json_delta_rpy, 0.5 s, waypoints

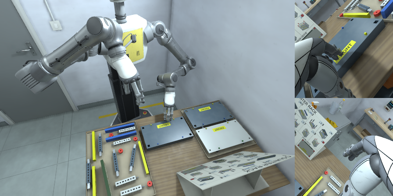R 578 -187 459, 0 0 -100, 100 0 0, 104, tips 9 -10 133, 26 112 135, 7 113 135, -11 43 71. L 471 81 56, 7 -5 -100, -82 57 -8, 96, tips 11 -9 137, 25 -121 131, 6 -121 134, -12 -117 131. Base. Camera 1001 -354 871, -62 34 -71, 50 87 -2

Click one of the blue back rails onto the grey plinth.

{"right": {"position": {"x": -0.1, "y": -0.1, "z": 0.0}, "rotation": {"roll": 0.0, "pitch": -0.1, "yaw": 0.0}, "thumb": {"thumb_x": 0.0, "thumb_y": 0.1, "thumb_z": 0.1}, "index": {"index_x": 0.1, "index_y": 0.1, "index_z": 0.0}, "ring": {"ring_x": 0.0, "ring_y": 0.0, "ring_z": -0.2}}, "left": {"position": {"x": 0.1, "y": 0.1, "z": 0.0}, "grip": 0.35, "thumb": {"thumb_x": 18.8, "thumb_y": -95.1, "thumb_z": -35.5}, "index": {"index_x": 2.0, "index_y": -29.6, "index_z": -22.1}, "middle": {"middle_x": -1.9, "middle_y": -41.7, "middle_z": -21.9}, "ring": {"ring_x": -6.4, "ring_y": -35.5, "ring_z": -20.5}}, "base": {"forward": 0.1, "left": 0.0, "turn_left": 0.0}}
